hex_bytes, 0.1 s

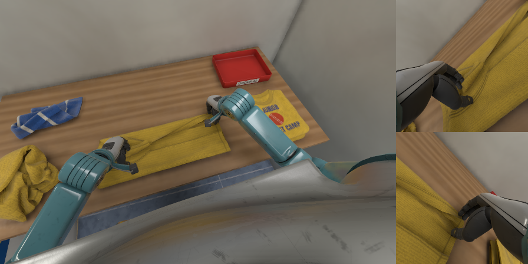R 61 540 367, 0 100 0, -31 0 95, 36, tips 15 21 124, 21 72 125, 4 71 125. L -250 534 192, 1 100 0, 26 0 -97, 34, tips 15 -21 124, 21 -73 125, 4 -68 125. Base. Head -18 61. Camera 565, 0 88 48, 100 0 0

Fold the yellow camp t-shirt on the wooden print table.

8017ED8008008008009E68008008008008008008008008007FD81D7FF8008008009B6800800800800800800800800800800800800800800
